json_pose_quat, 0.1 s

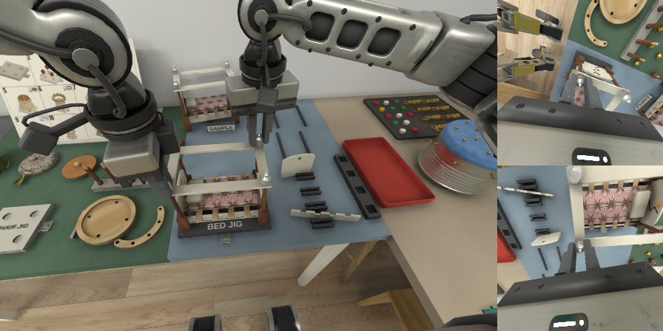R 422 -64 178, 0 0 -100, -14 99 0, 16. L 324 108 178, 0 1 -100, 99 15 0, 16. Base. Head -6 49. Camera 118 -9 443, 66 -7 -75, -11 -99 0
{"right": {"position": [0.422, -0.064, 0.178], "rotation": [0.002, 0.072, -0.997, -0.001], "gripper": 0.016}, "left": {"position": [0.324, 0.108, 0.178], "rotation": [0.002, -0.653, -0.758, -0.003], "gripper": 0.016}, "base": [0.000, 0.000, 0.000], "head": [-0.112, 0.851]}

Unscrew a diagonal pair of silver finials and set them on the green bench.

{"right": {"position": [0.422, -0.064, 0.183], "rotation": [0.002, 0.142, -0.990, -0.001], "gripper": 0.000}, "left": {"position": [0.324, 0.107, 0.182], "rotation": [0.001, -0.619, -0.785, -0.003], "gripper": 0.000}}
